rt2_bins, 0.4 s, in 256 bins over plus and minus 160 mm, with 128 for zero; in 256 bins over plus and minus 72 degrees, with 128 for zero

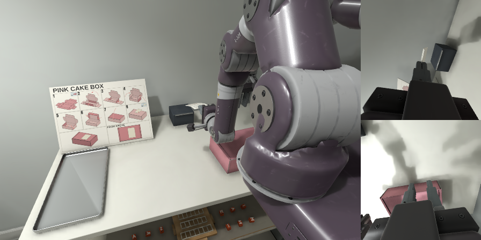R 574 -83 1029, 4 1 -100, 4 -100 -1, 28. L 566 119 1041, 99 -6 -10, -10 0 -100, 0. Base. Camera -86 396 1418, 82 -22 -53, -27 -96 -1

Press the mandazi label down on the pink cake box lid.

0 123 127 131 128 128 128 180 123 127 131 128 128 128 255 64 118 128
